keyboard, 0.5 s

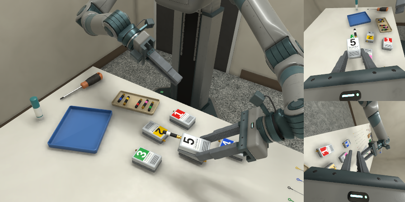R 74 504 688, 72 45 -53, 8 -80 -59, 18. L 138 580 482, -73 65 22, 29 -1 96, 49. Camera 702, 0 65 76, 100 0 0

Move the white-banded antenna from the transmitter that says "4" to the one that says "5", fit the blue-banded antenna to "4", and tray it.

R> a5 r3 w5 k31 q19 j22 L> a14 f5 s42 k1 q5 l6 x10
